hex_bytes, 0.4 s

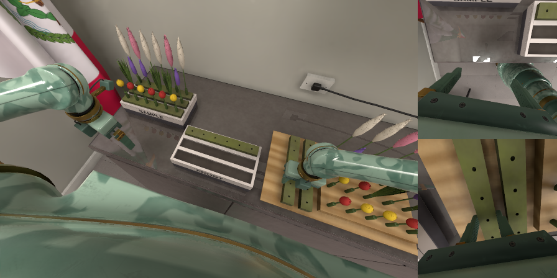R 302 609 170, 0 100 0, 94 0 -34, 38. L -284 437 264, 3 100 6, 85 0 -53, 110. Base. Camera 640, 0 86 50, 100 0 0

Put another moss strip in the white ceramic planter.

8057EE66E7EF852775BAA800800800800800800000800800800
